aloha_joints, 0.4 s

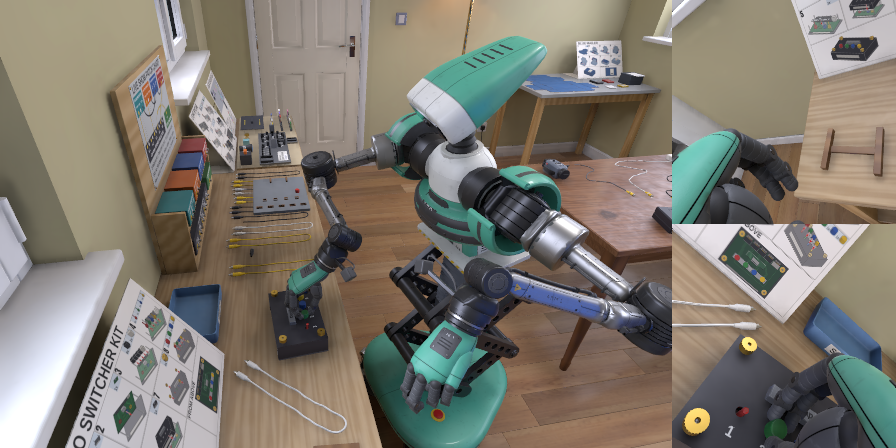R joints 88 17 -91 102 40 -90 94, 505 52 70, 0 1 -100, 99 -13 0, 10, tips 15 34 124, 24 60 125, 6 58 125, -10 42 56, -22 41 51. L joints 138 109 -112 131 63 -81 45, 420 432 205, 1 0 -100, -92 -39 -1, 25, tips 15 -27 125, 24 -67 126, 6 -67 126, -10 -41 66, -21 -39 60. Torso joints 187. Base. Camera 713 768 805, -31 -78 -54, -93 37 1
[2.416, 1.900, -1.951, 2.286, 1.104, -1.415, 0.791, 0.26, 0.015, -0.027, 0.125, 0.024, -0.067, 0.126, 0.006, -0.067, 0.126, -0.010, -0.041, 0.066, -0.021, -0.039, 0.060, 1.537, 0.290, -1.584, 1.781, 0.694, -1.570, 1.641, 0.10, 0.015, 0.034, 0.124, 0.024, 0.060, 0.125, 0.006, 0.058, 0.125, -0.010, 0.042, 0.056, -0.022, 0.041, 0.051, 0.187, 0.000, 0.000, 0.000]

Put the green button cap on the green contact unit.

[2.414, 1.900, -1.953, 2.287, 1.102, -1.414, 0.793, 0.26, 0.014, -0.027, 0.124, 0.024, -0.067, 0.126, 0.006, -0.067, 0.126, -0.010, -0.041, 0.065, -0.021, -0.039, 0.060, 1.579, 0.355, -1.558, 1.850, 0.746, -1.592, 1.622, 0.17, 0.015, 0.030, 0.124, 0.023, 0.064, 0.125, 0.006, 0.062, 0.125, -0.010, 0.043, 0.056, -0.021, 0.041, 0.052, 0.187, 0.000, 0.000, 0.000]
